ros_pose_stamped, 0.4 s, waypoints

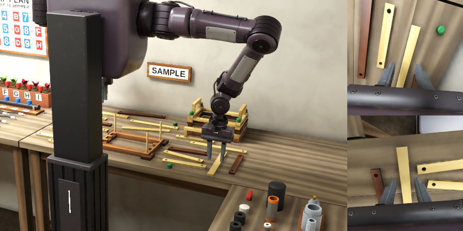R 233 -372 845, 0 0 -100, -2 100 0, 37. L 569 291 883, -1 0 -100, 99 17 -1, 42. Base. Camera -1244 -744 1535, 89 33 -33, 36 -93 4
right_pose: {position: {x: 0.2325, y: -0.3720, z: 0.8454}, orientation: {x: 0.011, y: -1.000, z: 0.001, w: 0.002}}
right_gripper: {position: 0.0374}
left_pose: {position: {x: 0.5693, y: 0.2914, z: 0.8827}, orientation: {x: -0.646, y: -0.763, z: 0.002, w: 0.004}}
left_gripper: {position: 0.0417}
base: {forward: 0.0000, left: 0.0000, turn_left: 0.000}

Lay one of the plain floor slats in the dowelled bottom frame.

right_pose: {position: {x: 0.2320, y: -0.3723, z: 0.8451}, orientation: {x: 0.011, y: -1.000, z: 0.000, w: 0.002}}
left_pose: {position: {x: 0.5770, y: 0.3077, z: 0.8325}, orientation: {x: -0.702, y: -0.712, z: 0.001, w: 0.000}}
base: {forward: -0.0002, left: 0.0001, turn_left: 0.000}
